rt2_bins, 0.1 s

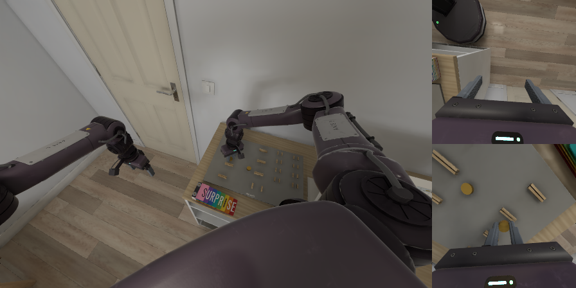R 488 -304 61, 1 0 -100, 0 100 0, 22. L 572 137 135, 0 0 -100, 71 70 0, 96. Base. Head -26 52. Camera 125 -35 754, 56 -27 -79, -44 -90 0

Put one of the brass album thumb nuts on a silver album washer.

0 125 139 130 128 128 159 213 128 128 128 128 128 128 34 128 128 128 128 128
